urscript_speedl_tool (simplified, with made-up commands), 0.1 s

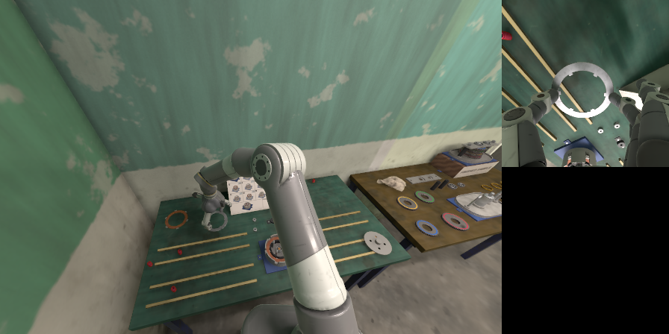R -180 757 530, 0 100 2, 38 -2 92, 92, tips 0 -61 176, 30 97 176, 0 54 178, -30 100 175. Base. Camera 864, 0 63 78, 100 0 0

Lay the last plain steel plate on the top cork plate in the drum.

speedl(in_tool([-0.231, -0.027, -0.049, -0.01, 0.00, 0.71]), a=5)
rq_move(126)
set_thumb([0.000, 0.000, 0.000])
set_index([0.000, 0.000, 0.000])
set_middle([0.000, 0.000, 0.000])
set_ring([0.000, 0.000, 0.000])
set_base([0.000, 0.000, 0.00])
